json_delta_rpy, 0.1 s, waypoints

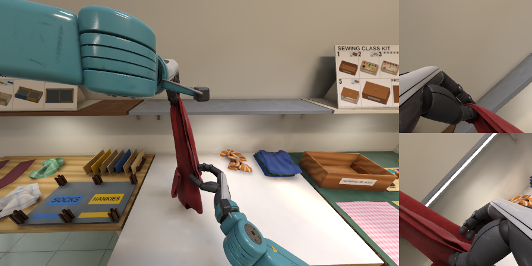R 508 7 1041, 56 83 0, 83 -56 -1, 35, tips 15 22 124, 21 72 126, 4 72 125. L 533 68 1287, 64 1 -77, -77 -1 -64, 0, tips 16 -42 125, 22 -53 126, 3 -46 125. Base. Head 0 28. Camera 169 0 1367, 89 0 -46, 0 -100 0

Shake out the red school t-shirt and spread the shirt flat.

{"right": {"position": {"x": -0.1, "y": 0.2, "z": -0.1}, "rotation": {"roll": -0.1, "pitch": 0.1, "yaw": 0.1}, "grip": 0.30, "thumb": {"thumb_x": 0.0, "thumb_y": 6.0, "thumb_z": 0.0}, "index": {"index_x": 0.0, "index_y": -6.0, "index_z": 0.0}, "middle": {"middle_x": 0.0, "middle_y": -5.0, "middle_z": 0.0}}, "left": {"position": {"x": 0.0, "y": 0.1, "z": -0.2}, "grip": 0.01, "thumb": {"thumb_x": 2.4, "thumb_y": -31.9, "thumb_z": -16.1}, "index": {"index_x": -3.2, "index_y": 22.9, "index_z": -11.1}, "middle": {"middle_x": 1.3, "middle_y": 10.5, "middle_z": -6.0}}, "base": {"forward": 0.1, "left": -0.3, "turn_left": 0.0}, "head": {"pan": 0.1, "tilt": 0.3}}
